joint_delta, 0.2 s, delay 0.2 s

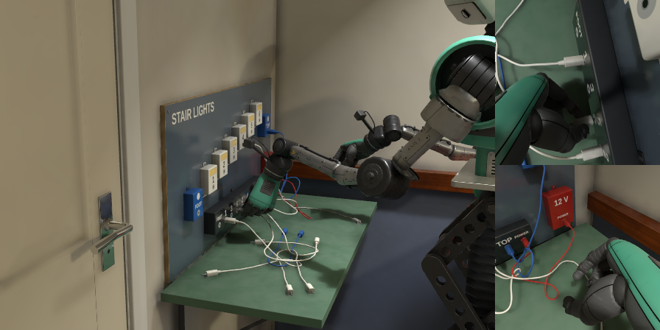R joints -1 27 -25 128 -10 -74 94, 454 -143 959, 43 41 -80, 70 -71 1, 14, tips 15 27 124, 16 68 125, 6 43 74, -10 40 66, -22 39 60. L joints 35 3 -27 68 -4 -80 148, 624 122 881, 65 -34 -68, 19 -79 59, 0, tips 15 -37 124, 16 -58 125, 7 -45 64, -10 -43 57, -22 -42 51. Torso joints 356. Base. Camera -159 1525 1389, 47 -85 -23, -87 -48 1

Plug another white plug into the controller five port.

R502499500496502501499501t500500500i500501499m500500500r500500500l500500500 L524491503460501517497500t506471487i506529485m500500500r500500500l500500500 B500500500
